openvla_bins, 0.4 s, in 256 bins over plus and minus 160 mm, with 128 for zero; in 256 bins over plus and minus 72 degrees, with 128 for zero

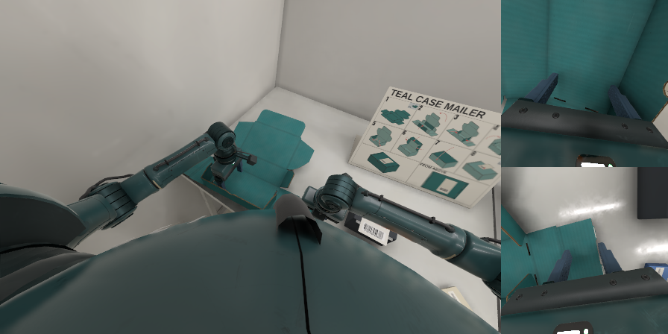R 200 142 590, 4 42 91, 86 45 -25, 50. L -67 44 669, 6 62 79, -50 70 -51, 94. Base. Head 11 54. Camera 1377, 0 -59 -81

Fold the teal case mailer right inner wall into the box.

138 132 126 123 124 130 118 128 141 146 128 128 128 231 128 128 128 128 128
